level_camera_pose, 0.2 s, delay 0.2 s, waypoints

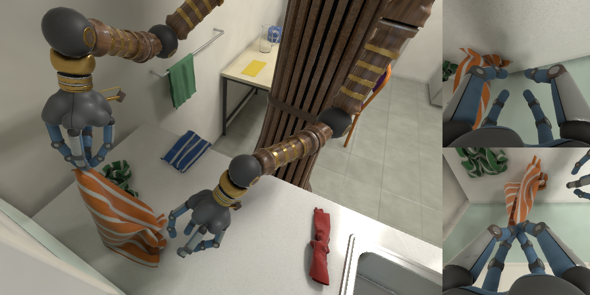R -330 429 339, -18 93 -32, 28 -26 -92, 0, tips 0 -7 178, 14 -1 180, 0 13 179, -13 -2 181. L -102 664 232, -57 75 -34, 81 47 -34, 56, tips 0 38 179, 38 0 178, 0 -37 179, -37 0 179. Camera 1701, 0 75 67, 100 0 0
R418607335482593468528474408000t500500500i500500500m500500500r500500500 L474666308443575466581547466056t500500500i500500500m500500500r500500500

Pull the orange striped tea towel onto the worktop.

R418605335482593468528474408000t500514492i475501485m500476484r527502483
